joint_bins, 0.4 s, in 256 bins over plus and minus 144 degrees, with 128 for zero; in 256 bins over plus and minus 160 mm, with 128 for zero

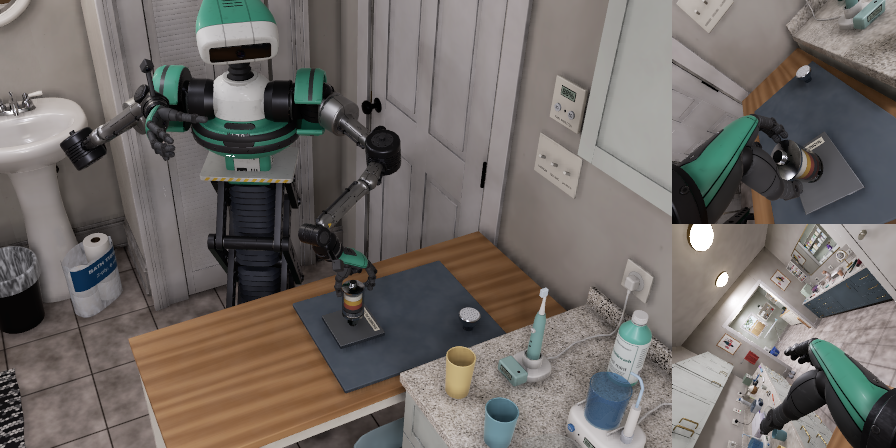R joints 76 41 -44 118 -144 58 -44, 526 -22 625, 43 90 0, 90 -43 -3, 96, tips 15 -12 123, 21 106 124, 4 106 125, -13 107 122, -28 104 102. L joints 83 47 -96 81 70 -110 151, 475 352 150, -2 -2 -100, 46 -89 0, 69, tips 15 -5 124, 24 -88 125, 7 -89 126, -10 -40 66, -22 -39 59. Torso joints 355. Base. Camera 1957 417 1390, -82 -6 -57, -7 100 -1

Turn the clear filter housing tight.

128 128 128 128 128 128 128 255 128 128 128 128 128 128 128 128 128 128 128 128 128 128 128 128 128 128 128 128 128 129 151 128 125 128 128 131 128 128 133 128 128 128 128 128 128 128 128 128 128 128
